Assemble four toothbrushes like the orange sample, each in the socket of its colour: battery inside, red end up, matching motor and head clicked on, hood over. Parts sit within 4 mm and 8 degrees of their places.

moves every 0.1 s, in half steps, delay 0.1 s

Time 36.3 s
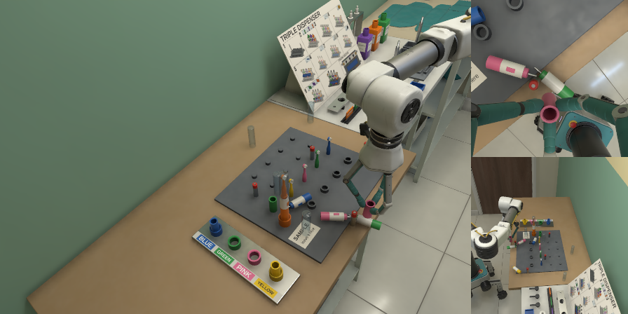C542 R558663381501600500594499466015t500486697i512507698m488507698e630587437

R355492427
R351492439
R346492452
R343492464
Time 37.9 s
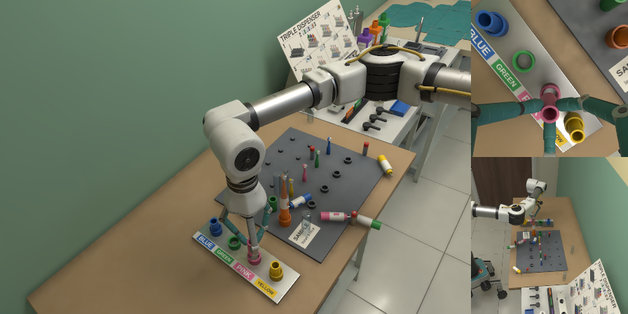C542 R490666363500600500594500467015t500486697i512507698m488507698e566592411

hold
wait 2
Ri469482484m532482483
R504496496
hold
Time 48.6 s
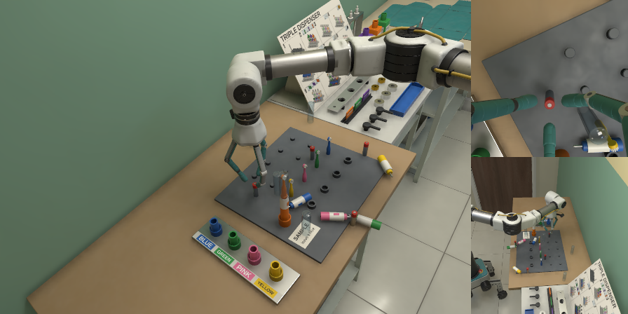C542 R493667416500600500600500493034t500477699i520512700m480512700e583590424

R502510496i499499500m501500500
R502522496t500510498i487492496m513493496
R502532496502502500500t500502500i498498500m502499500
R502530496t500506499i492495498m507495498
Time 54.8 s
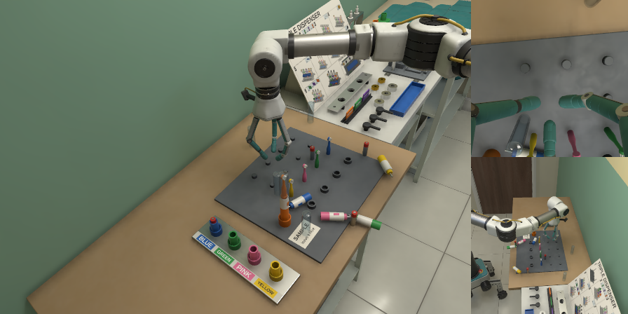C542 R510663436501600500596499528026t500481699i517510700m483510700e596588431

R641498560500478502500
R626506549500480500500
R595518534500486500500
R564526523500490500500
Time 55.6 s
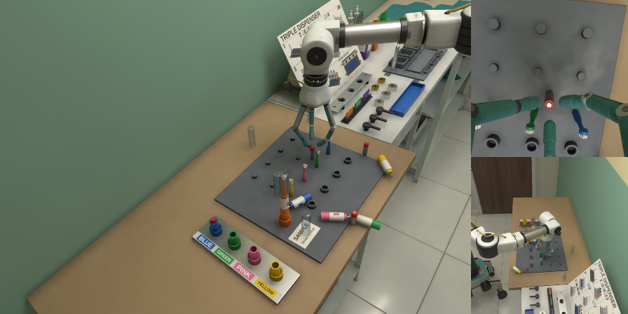C542 R538667449500600500590500543026t500481699i517510700m483510700e627587437

hold
R502510496500498500500
R502524496
R502532496
R500530496
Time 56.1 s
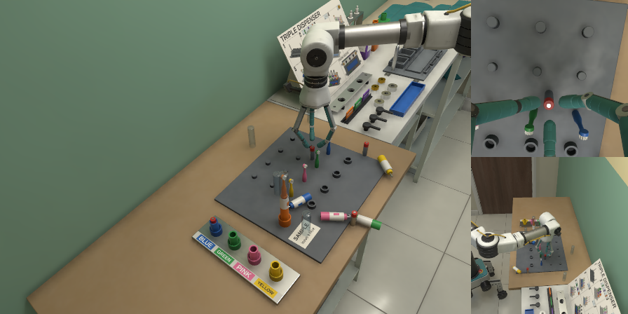C542 R539668449500600500590500544026t500481699i517510700m483510700e627587437

R500518496500500502500
hold
hold
hold
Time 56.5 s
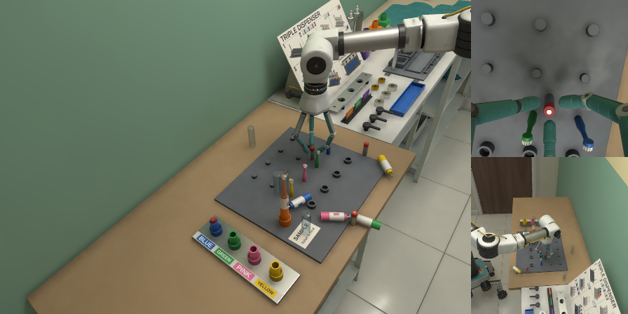C542 R538673449500600500590500544026t500481699i517510700m483510700e627588437

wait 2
R500498498500498500500t500505500i495497500m505497500
R500496498500496500500
Rt500505500i495497500m505497500
Rt500501500i499499500m501499500
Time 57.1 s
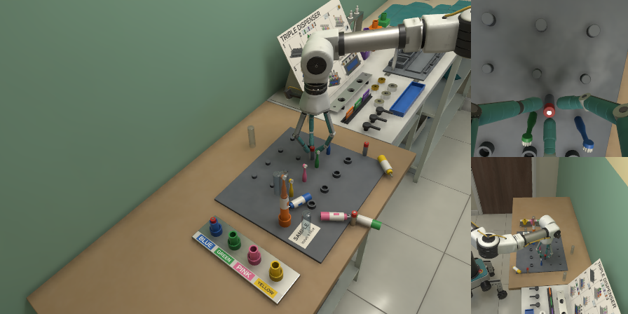C542 R538673449499600499589501545018t500485699i514508700m487508700e627588437

Rt500510497i488493495m512493495
R500494496t500502500i498499500m502498500
R498474496500498500500t500507498i491495497m509495497
R491450491t500515494i480489491m520488491
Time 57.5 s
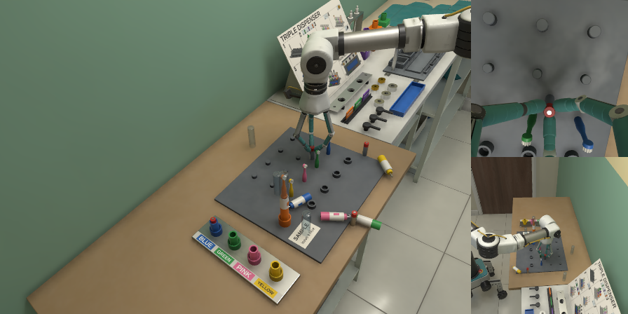C542 R538673449500600499589501545010t500488699i510506699m490506699e627588437

R462432474500494500500t500521491i473484486m527484486e466486499
R432430453500492500500t500517493i477486489m524486489
R400444434500490500500t500516494i479487490m523487489
R383462422502490498500
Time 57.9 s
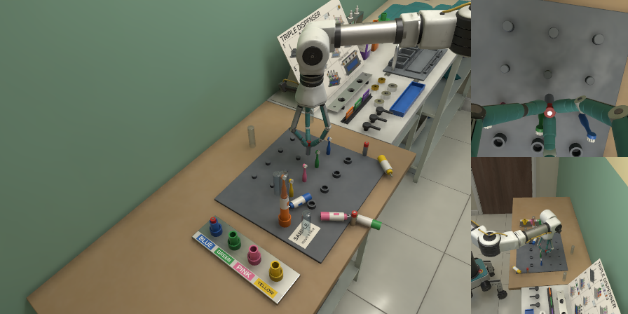C542 R533664446499600499588501548008t500490698i509505698m491505699e623587437

R378476413502490498500m522487489
R381480404502490500500t500515494
R388480394500490502500
R397480385500490502500
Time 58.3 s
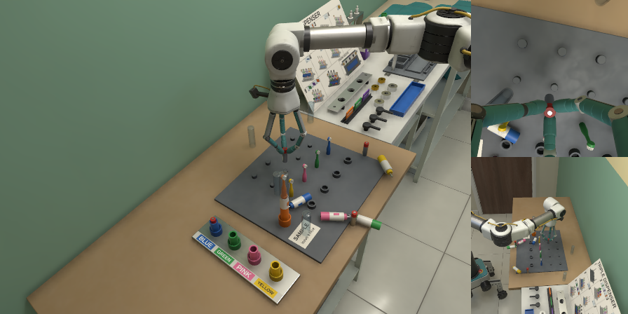C542 R514659433500600500585500553008t500490698i509505699m491506699e603587433

R403480382500490502500t500516494i478487489m523487489
R406482378502490500500t500517494i477486489m524486489e397494447
R412482375502490500500e401492444
R419482369500490500500e406492440
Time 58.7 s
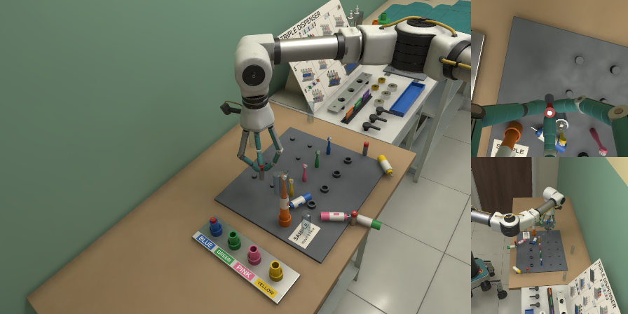C542 R497656414500600499582500558008t500490698i509505698m491505699e586587426

R431480364500490502500
R441482363500492502500t500516494i478487489m523487489
R453488371500492502500
R461498386500492500500
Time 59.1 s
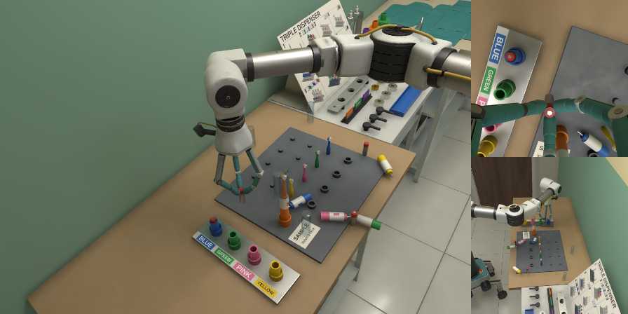C542 R484654392500600500578500562008t500490698i509505698m491505699e571585416

R470512415
R482522444500496500500
R491520471
R499512488
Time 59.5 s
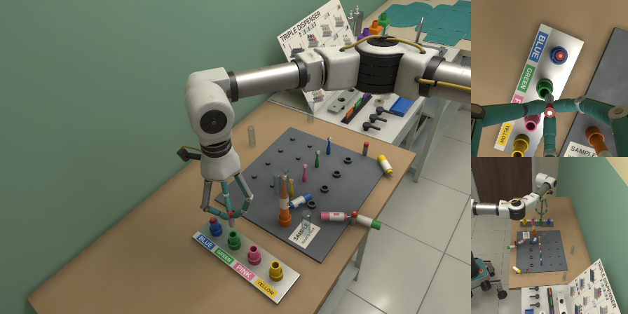C542 R478655376500600500576500565008t500490698i509505698m491505699e562586408

hold
R502498496
hold
hold
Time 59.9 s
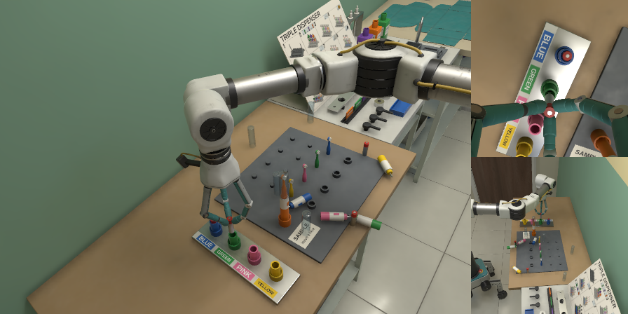C542 R478657375500600500576500565008t500490698i509505698m491505699e562587407

R500510498498498498500
R500524498498498496500
R500540498
R500548498
R502552498
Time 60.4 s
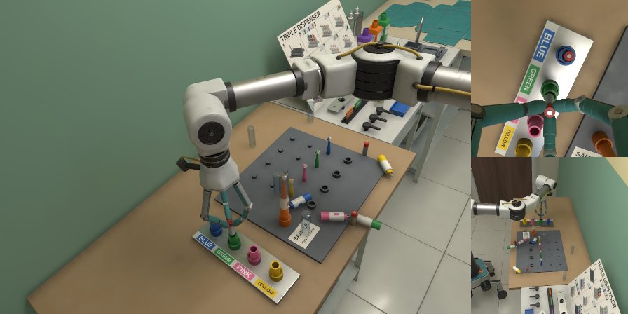C542 R478660375502600499575500566008t500490698i509505698m491505699e561588406

R502552498
R500536498
hold
hold
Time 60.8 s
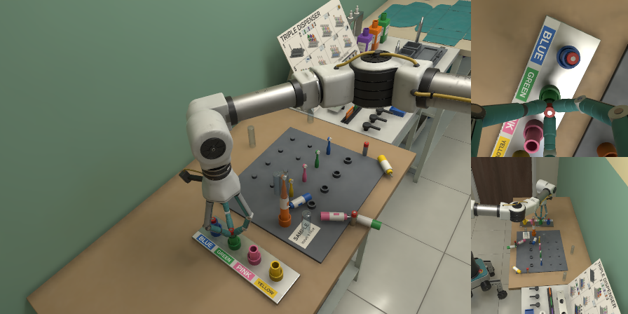C542 R478669375502600499575499566008t500490698i509505698m491505699e561592406

hold
R502498498500504500500t500512496i483490493m518490492
R502498498t500504499i494496498m506497498
Rt500499500i501500500m499500500
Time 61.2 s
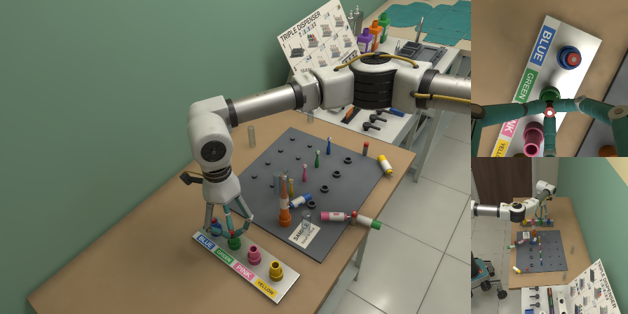C542 R478670375502600499576499565008t500490698i509505699m491505699e561593406

R502496496500502500500t500499500i501501500m499501500
Rt500498500i501501500m499501500
R502492496t500498500i501501500m499501500
R504472496t500495500i504502500m495502500
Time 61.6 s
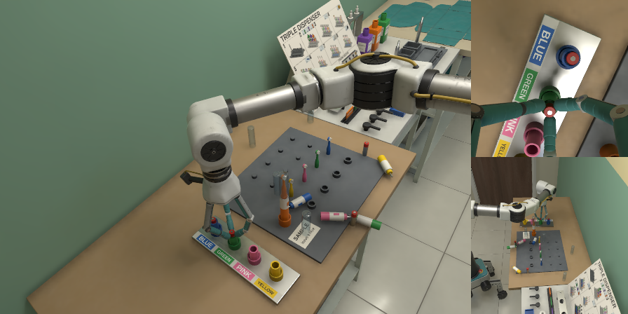C542 R478670375502600499577499564013t500487699i511507699m489507699e561593406

R511448491t500495500i505503500m495502500
R541436472502500500500m496502500
R577440452
R611464435t500499500m499501500
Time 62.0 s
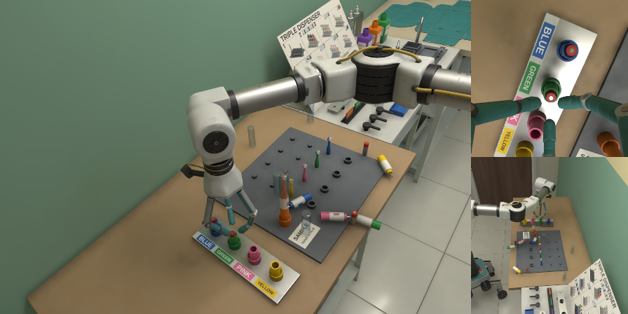C542 R481663373502600499577499564024t500482699i516509699m484509699e562590407

R630488431
R641508440500500500500t500499500
R647516455t500500501i501500500
R653518479
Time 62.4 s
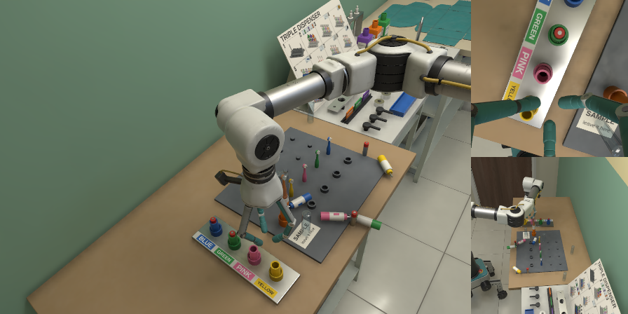C542 R502661363501600500577499564025t500481699i516509699m483510699e571590415

R655518502500498498500e602504565
R652518529
R646518551500498498500
R635518572
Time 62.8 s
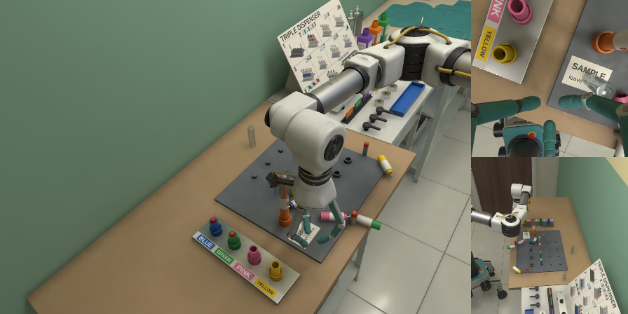C542 R527664364500600500576500565026t500481700i517509699m483510699e586591426

R624518583
R608514585500500500500
R592512580
R570508565
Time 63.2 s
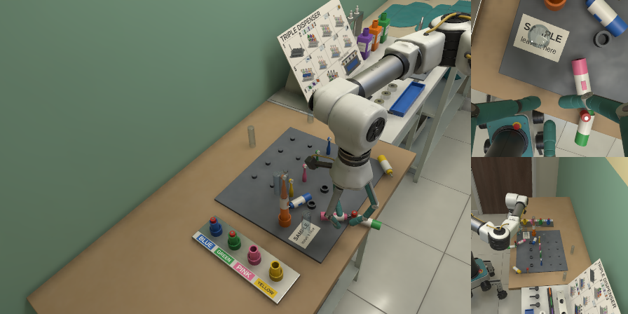C542 R547667378500600500576500565026t500481700i517510699m483510699e611590435

R551506549
R529502529
hold
hold
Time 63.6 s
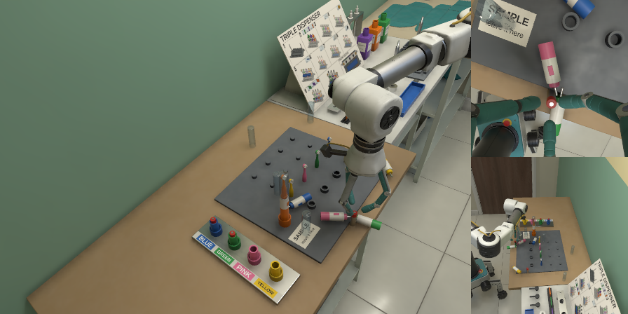C542 R555668386500600500576500565026t500481700i517510699m483510699e626588437

hold
hold
R500512498500498500500
R500526498
R500534498
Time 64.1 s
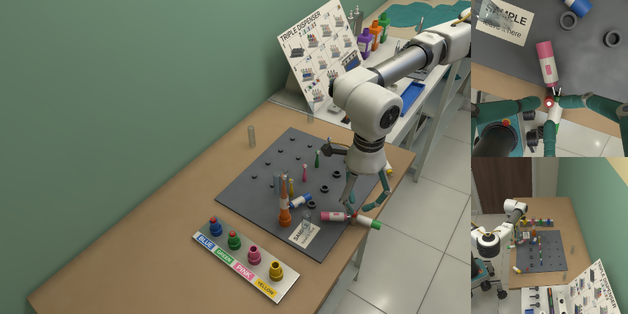C542 R555669387500600500576500565026t500481700i517510699m483510699e627588437

R500530496
R502520496
hold
hold
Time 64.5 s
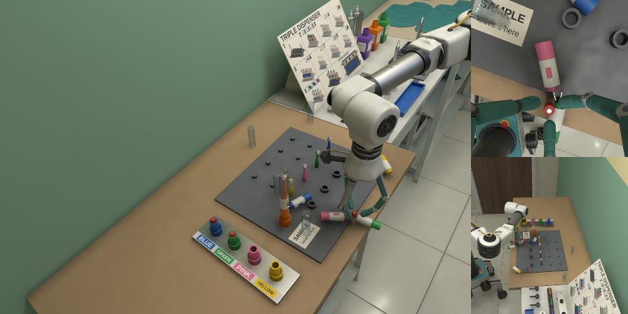C542 R555674387500600500575500566026t500481700i517510699m483510699e626589437

hold
hold
R500498498500498500500t500506500i496498500m504498500
R498498498500496500500
Rt500506499m504498500
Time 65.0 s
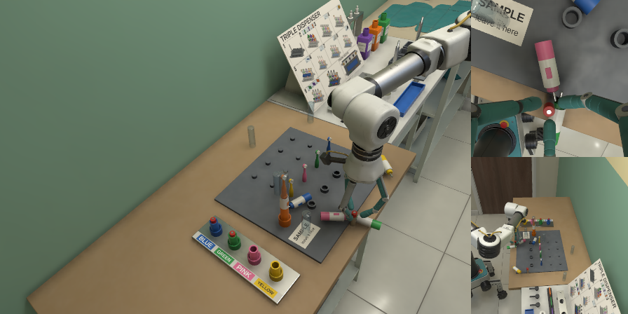C542 R555675387500600500575500566021t500485700i515509699m485509699e626589437

Rt500503500i496498500m504498500
Rm503498500
R502494496t500501500i499500500m501499500
R502476496t500511496i487493495m513492495
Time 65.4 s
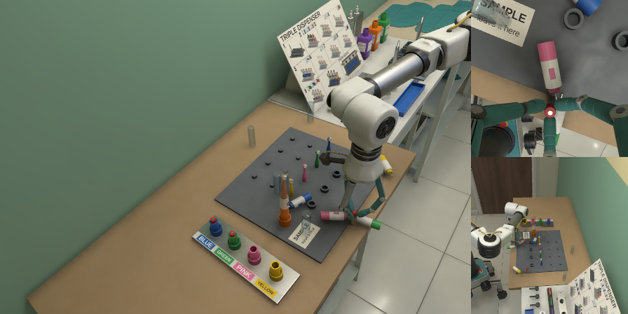C542 R554675387500600500574500567012t500488700i511506699m489507699e626589437

R498454496t500518492i479488490m522487489
R485436488t500512495i485491494m516491493
R466428474i485491494m516490493e462486498
R431436451e414494491
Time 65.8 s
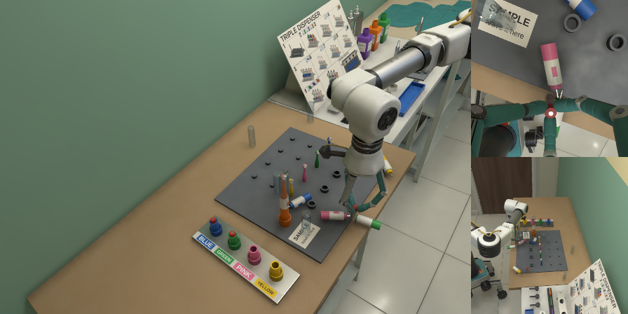C542 R553668386500600500574500567008t500491698i510506699m491506699e626588437

R397448429e369500479
R372462415500502500500e343504464
R361472408
R361478406
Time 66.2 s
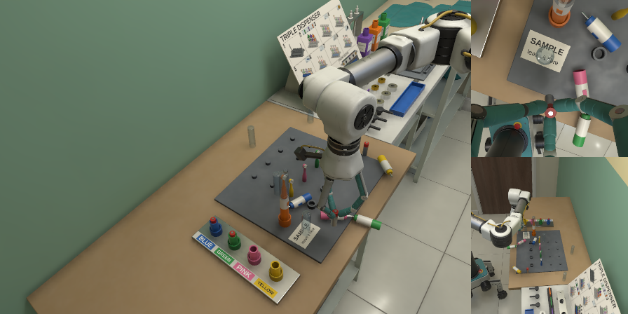C542 R536660375500600500575500567008t500491698i510506699m491506699e607588434

R363484406
R372488413
R385492422502502502500
R408492436t500512496i484490493m517490493
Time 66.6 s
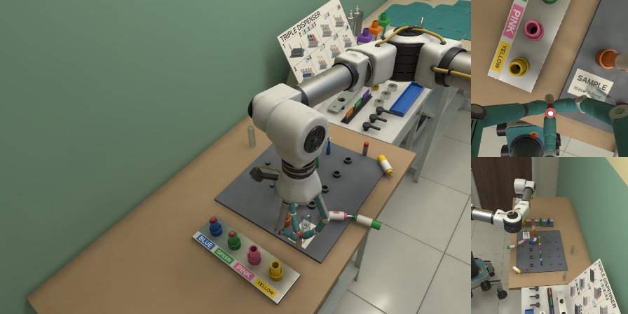C542 R514657360501600500575499566008t500491698i510506699m491506699e580589422

R433494451
R461496470
R481496486i484491493
hold
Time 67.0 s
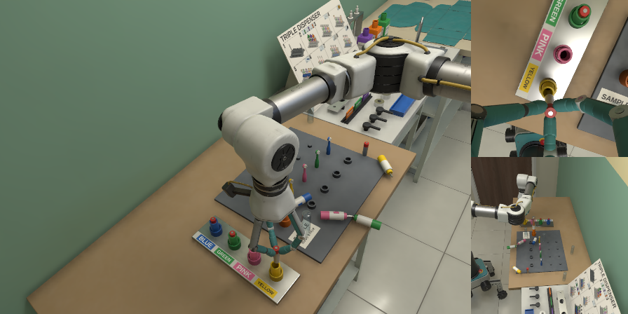C542 R503657353501600500575499566008t500491698i510506698m491506699e568589413

R500496498
R502498498500500502500
hold
hold
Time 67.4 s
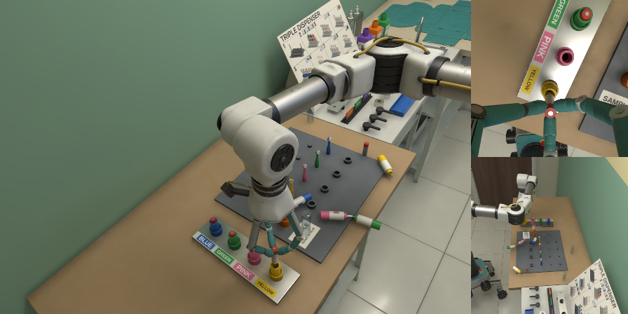C542 R502657353500600500575500566008t500491698i510506698m491506699e568589413

R500512496500500496500
R498528496503500494500
R499544494
R498550496502500496500t500511496
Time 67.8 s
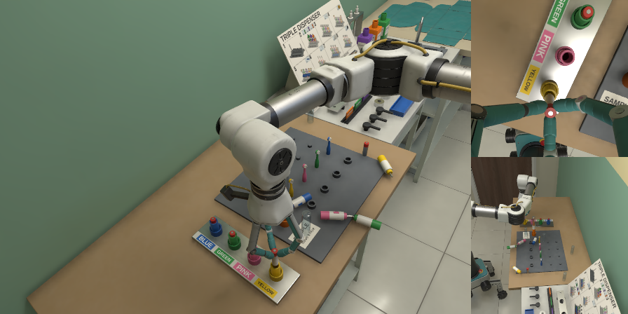C542 R502660353502600501575498566008t500491698i510506698m491506699e567590412

R502554496
R502552498
R502538498
hold
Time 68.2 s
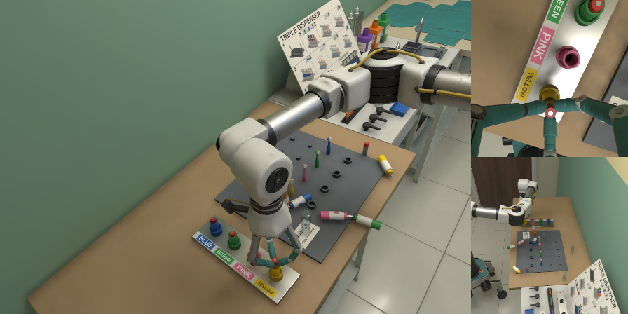C542 R502669352503600501575497566008t500491698i510506698m491506699e566594411

R502504496
Rt500512496i482491492m518490492
hold
Rt500514495i480489491m521488490
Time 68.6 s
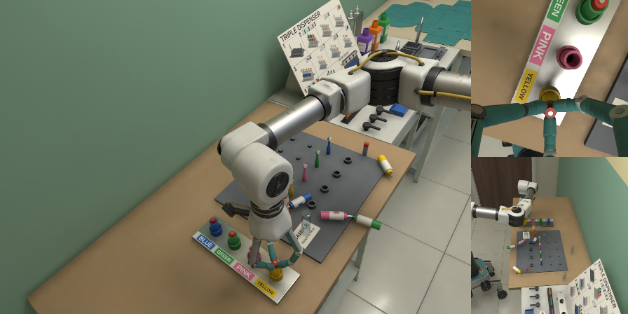C542 R502670352503600501575497566008t500491698i509506698m491506699e566595411

Rt500516494i477488490m523487489
Ri477488489
Rm523486489
Rt500514495i481489491m520488491
R500500498500498500500t500506498i492495497m509495497
R500500498500496500500t500499500i501500500m500501500
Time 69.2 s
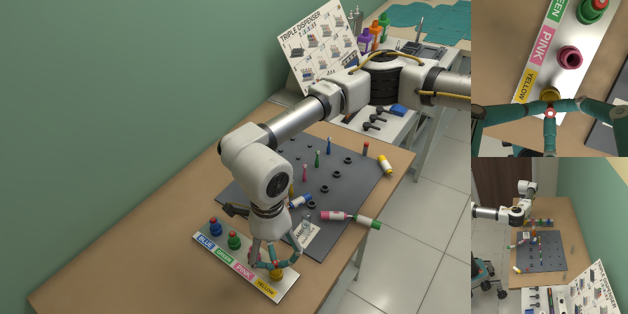C542 R502670352503600501575497566008t500491698i509506698m491506698e566595411

Rt500499500i501501500m499501500
Rt500498500i501501500m498501500
Rt500498500i501501500m498501500
R502498498t500495500i503502500m496502501
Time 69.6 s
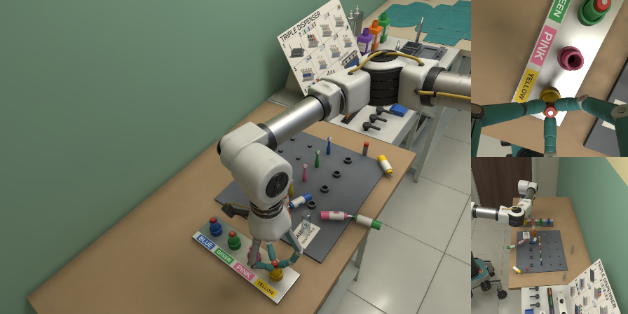C542 R502670352503600501574497567013t500488699i512507699m489507698e566595411

R502476498t500494500i504503500m495502500
R504450498t500495501i504502501m496502501
R523420512e518460522
R547406531
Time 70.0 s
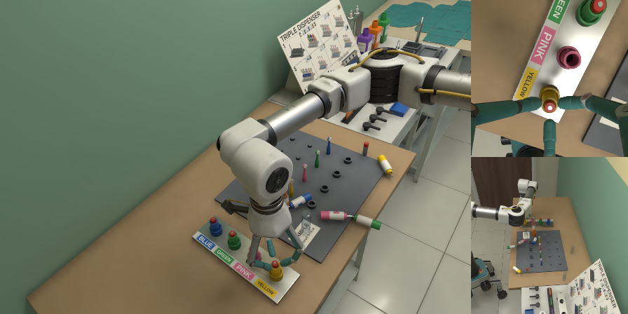C542 R502666353503600501574497567024t500482699i516509699m484509699e566594411

R579420556t500499500m499500500
R605450573
R620482586500500500500
R623504593
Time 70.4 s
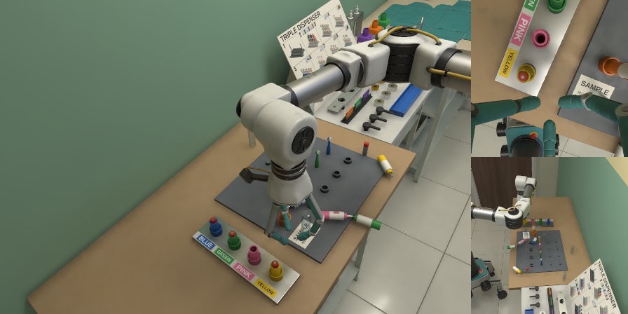C542 R515655362502600501574498567026t500481699i517509699m483510699e576587420

R621512599500502500500
R616516602
R612516606
R608516609500500500500
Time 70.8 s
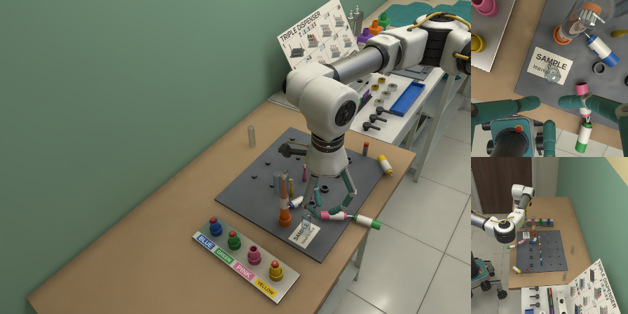C542 R534657379501600501575498566026t500480699i517509699m483510699e600587432

R603514613
R599516617
R594516620500500500500
R590516624
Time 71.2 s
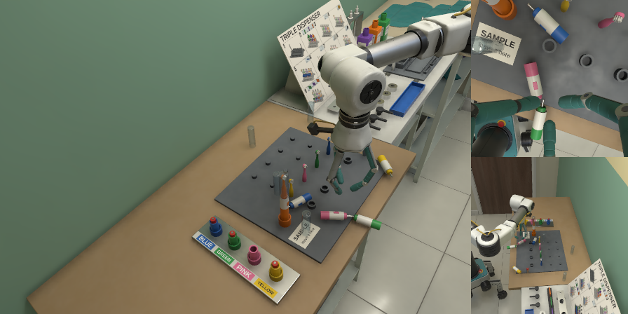C542 R551660399501600501575499566026t500480699i517509699m483510699e626586437

R585516629
R581516631500502500500
R577514634
R573514632
